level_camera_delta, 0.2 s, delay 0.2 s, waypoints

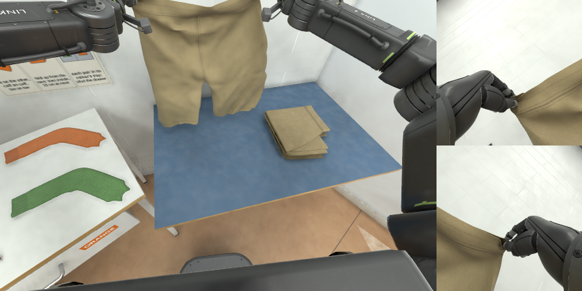R 119 113 647, -29 49 82, -17 -87 46, 0, tips 13 41 103, 18 50 106, 3 41 106, -11 39 102, -23 40 92. L -219 114 565, -3 48 87, 2 87 -48, 0, tips 13 -33 105, 18 -45 106, 4 -42 105, -11 -38 102, -23 -40 92. Base. Head -5 52. Camera 657, 0 80 61, 100 0 0

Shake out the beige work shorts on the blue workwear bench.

R483503573510504504501t506537471i498476487m501487491r500500500l500500500 L480502572511498500500t507455468i496528484m501512493r500500500l500500500
